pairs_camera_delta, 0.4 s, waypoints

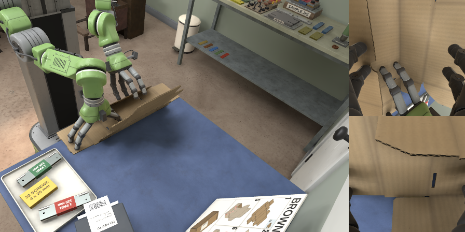R -266 58 868, -14 70 70, 70 -43 57, 126, tips 19 -89 136, 18 88 137, -18 88 138, -18 -88 137. L -158 -78 899, 33 90 28, 63 1 -77, 109, tips 18 63 147, 18 -62 147, -18 -62 147, -18 63 147. Base. Camera 700, 16 -69 -71

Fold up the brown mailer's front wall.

R: position x=-4 y=+5 z=+7 rotation rx=+0.4 ry=-0.6 rz=+0.1 thumb thumb_x=+0 thumb_y=+2 thumb_z=+1 index index_x=+0 index_y=-5 index_z=+3 middle middle_x=+0 middle_y=-5 middle_z=+3 ring ring_x=+0 ring_y=+5 ring_z=+3 | L: position x=-14 y=-42 z=+24 rotation rx=-0.7 ry=+0.1 rz=-0.2 grip=+17 thumb thumb_x=+0 thumb_y=+11 thumb_z=+0 index index_x=+0 index_y=-14 index_z=+1 middle middle_x=+0 middle_y=-12 middle_z=+1 ring ring_x=+0 ring_y=+10 ring_z=+0 | base forward=+0 left=+0 turn_left=+0.0
